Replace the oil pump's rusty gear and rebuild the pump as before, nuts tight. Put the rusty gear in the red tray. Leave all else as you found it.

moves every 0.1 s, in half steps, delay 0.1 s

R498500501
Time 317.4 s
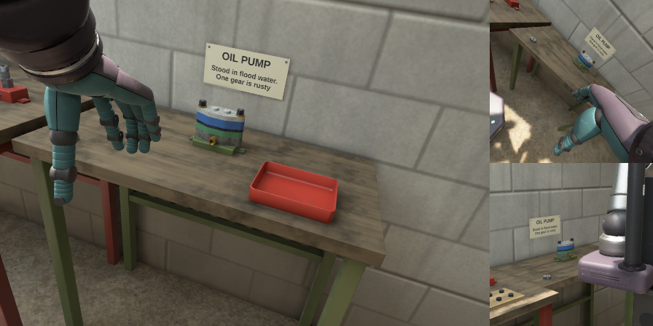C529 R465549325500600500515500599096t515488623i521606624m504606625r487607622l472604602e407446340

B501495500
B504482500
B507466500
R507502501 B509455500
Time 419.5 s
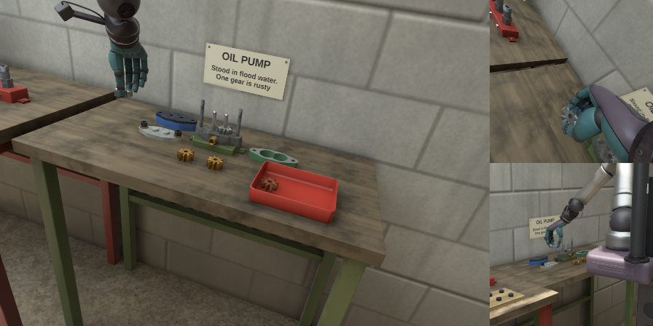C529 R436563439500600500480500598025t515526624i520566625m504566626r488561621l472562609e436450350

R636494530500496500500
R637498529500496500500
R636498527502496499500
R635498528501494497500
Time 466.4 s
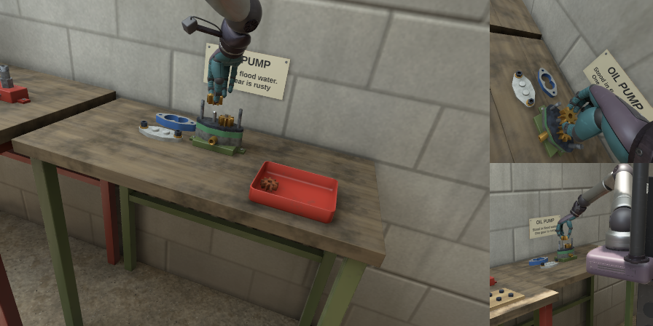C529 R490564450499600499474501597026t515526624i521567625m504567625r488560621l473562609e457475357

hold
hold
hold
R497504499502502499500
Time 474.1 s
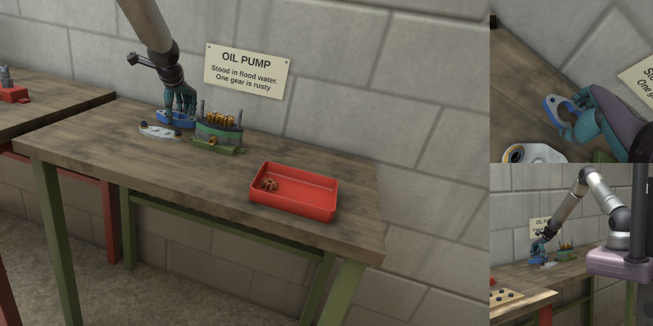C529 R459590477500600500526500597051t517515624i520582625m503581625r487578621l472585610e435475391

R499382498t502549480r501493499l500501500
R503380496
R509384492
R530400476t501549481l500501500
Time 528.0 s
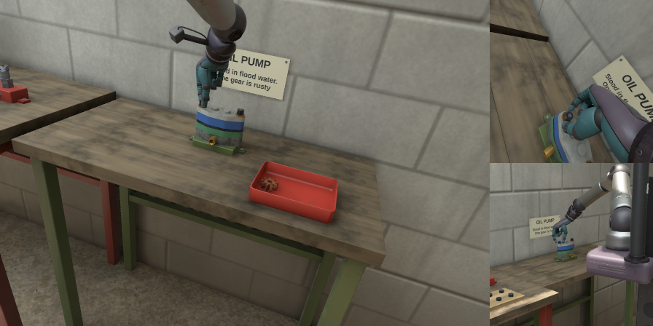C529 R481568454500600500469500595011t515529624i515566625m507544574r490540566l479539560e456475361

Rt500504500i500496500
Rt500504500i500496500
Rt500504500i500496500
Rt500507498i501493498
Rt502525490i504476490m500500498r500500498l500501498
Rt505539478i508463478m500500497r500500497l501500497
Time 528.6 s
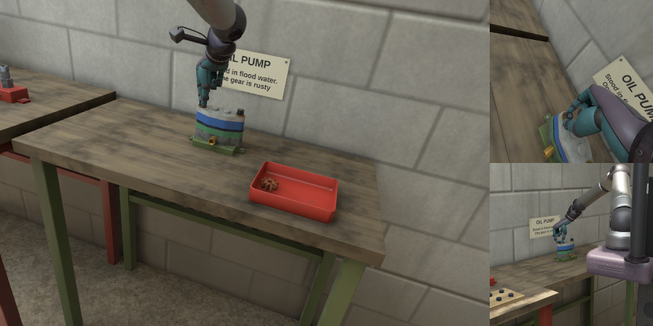C529 R481568454500600500469500595004t515533625i515561625m507544574r490540566l479539560e456475361

Rt507543474i510459474m500500497l501500497
Rt507543474i509459474m500500497r500500497l501501497
Rm500500497r500500497l501500498
Rm500500497l500500498
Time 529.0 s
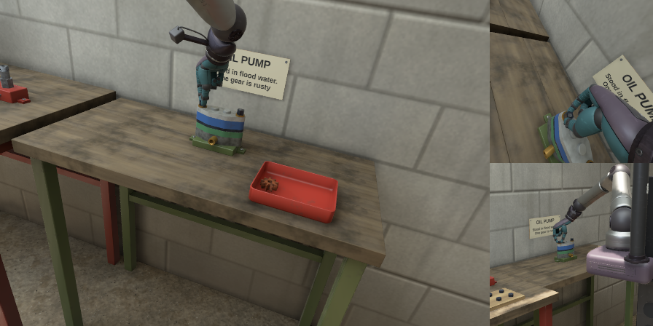C529 R481569453500600500469500595002t515536624i516561625m507544570r490540562l479540556e456475360

Rm500500497r500500497l500500498
hold
Ri509458473m500500497r500501497l500501498
hold
R497498499500512500500m500500497l500501498
R497498499500536500500m500500497r499501499
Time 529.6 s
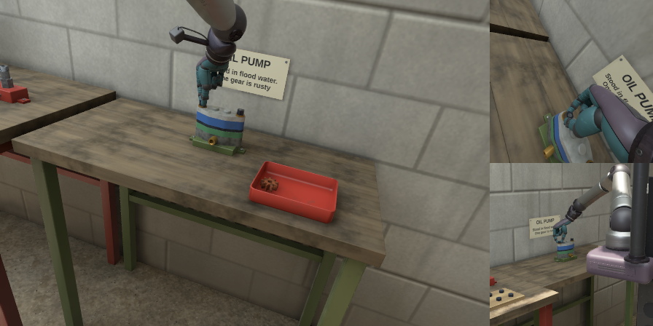C529 R481569454500600500469500595002t515536624i516561625m507544566r490541558l479540553e456475360

R497498499500558500500
R497498499500572500500
R497498499499578498500t509542475m500501499r500501499l500501499
R499498498499580498500
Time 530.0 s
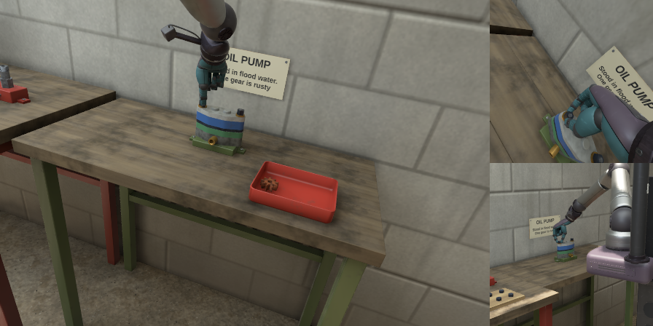C529 R481569454499600499493501600002t512536623i516560625m507544563r490541557l478541551e451469361

R500498500499580498500
R499498498501580497500t513542474r500501499
R501498497501572497500
R503496496502556499500
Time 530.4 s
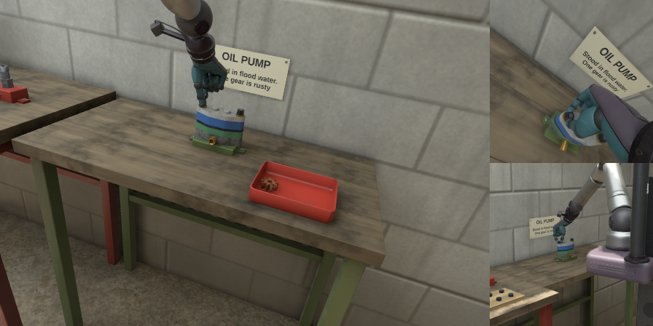C529 R481569454499600499536501593001t509536623i517560624m507545562r490542556l478542551e438460371

R503496496502542499500t516542474i508459474
R503496496500532500500
R503496496499528498500t517542474
R503496496499528498500
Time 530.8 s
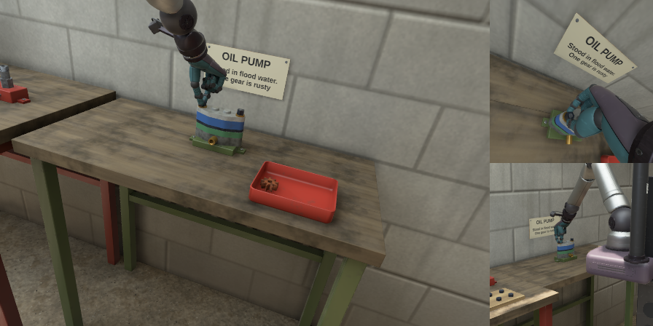C529 R481569454499600500559500580001t508537623i517560625m507545562r490543556l478542550e425457380

R499498498500494500500
Rt519542474i508460475
hold
hold
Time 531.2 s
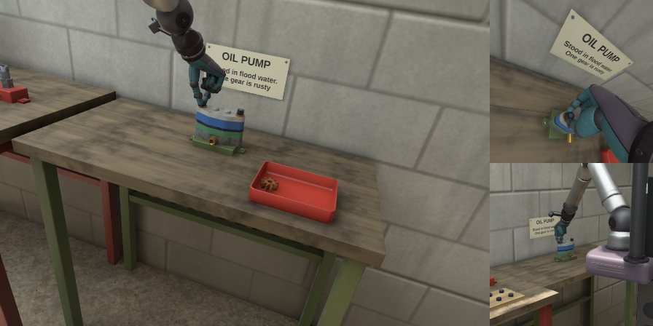C529 R481569454499600500562500578001t509536623i517560625m507545562r490543556l478542550e423457382

hold
R499500498t511526489i503475489
Rt501503499i500497499
Rt500498500i499502500
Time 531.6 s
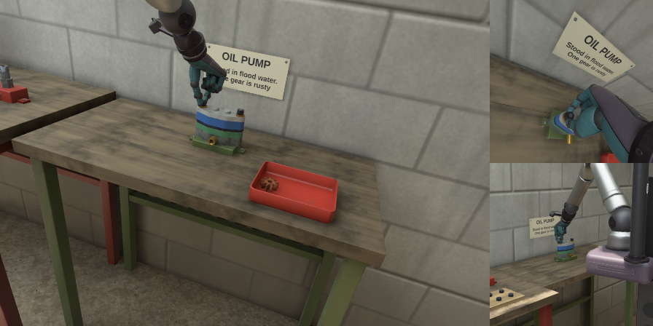C529 R481569454499600500560500580002t510536623i518560625m507545562r490543556l478542550e425457380

R497496499t499496500i498504500
R498482497t502489500i499509500m500499502r500499502l500499501
R499462494t504475500i499524500m500498507r500499504l500499503
R492442486500494500500t504471500i498528500m500499508r500498507l501498506
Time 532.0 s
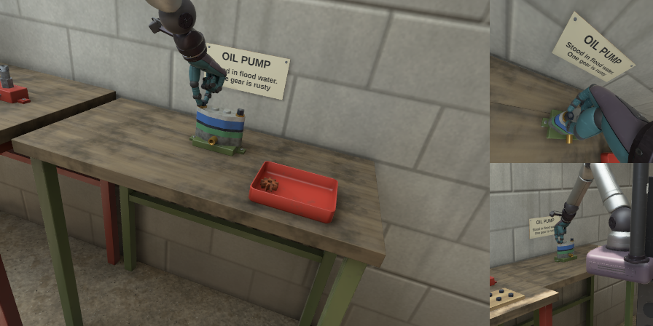C529 R481568454499600500560501580009t510531623i517565625m507545562r490542556l478542551e424457380

R485430474500488500500t503480500i499518500m500499507l501499504
R474426453500476500500t502492500i499506500m499500505l501497504
R465426433502468499500m499500504r500500502l501499503
R457430419502462499500r500500502
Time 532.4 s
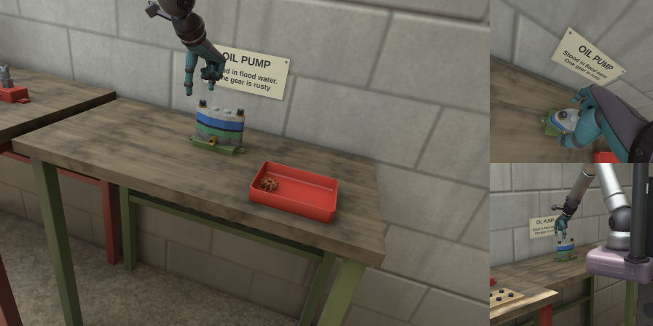C529 R479559451499600500556501583047t514504624i515590625m507543571r490540563l479540556e422451373

R455432415502460499500r500500502
R459444427500464500500r500500502l500500501
R468456442500472500500l500500501
R480472463500482500500l500500501
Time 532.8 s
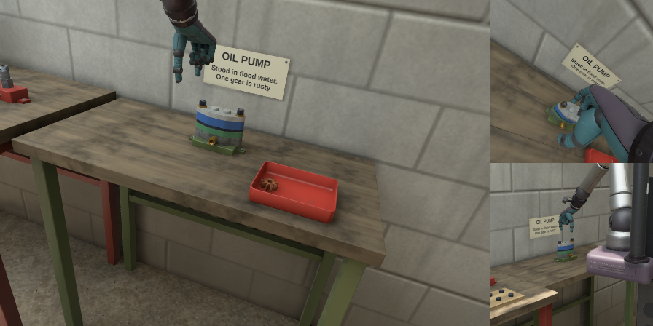C529 R472548438500600500538500593047t515504624i515590626m506543574r490540565l479539559e422444354

hold
hold
hold
hold
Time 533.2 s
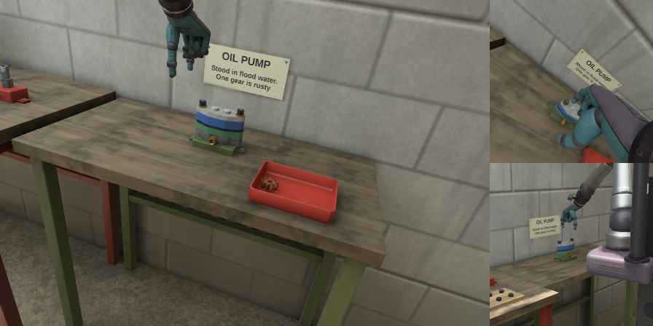C529 R470545434500600500530500595047t515504624i515590626m506543574r490540566l479539559e421442349

hold
hold
hold
R502498499
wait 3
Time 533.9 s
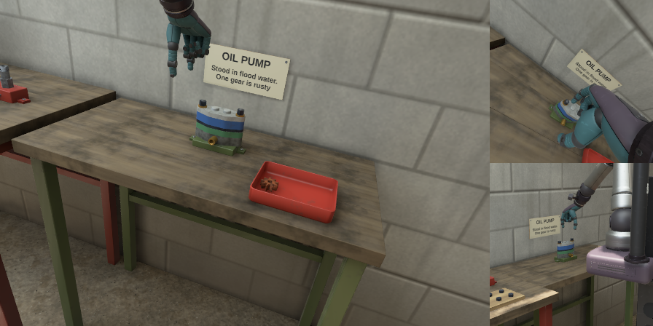C529 R470545434500600500530500595047t515504624i515590626m506543574r490540566l479539559e421442349

hold
hold
hold
hold
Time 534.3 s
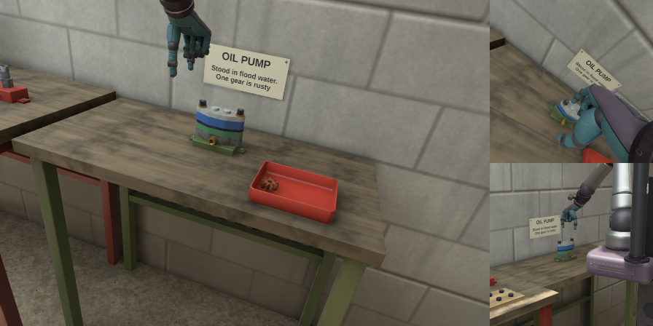C529 R470545434500600500530500595047t515504624i515590626m506543574r490540566l479539559e421442349

hold
hold
hold
hold
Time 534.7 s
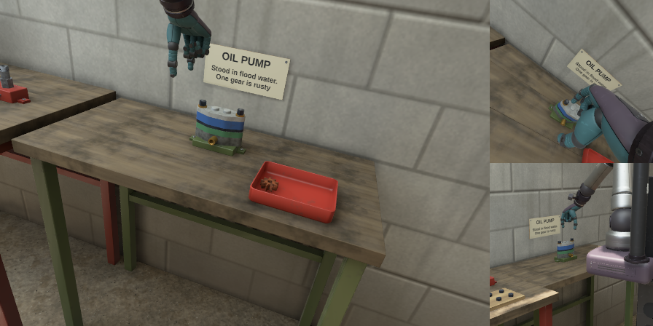C529 R470545434500600500530500595047t515504624i515590626m506543574r490540566l479539559e421442349

done
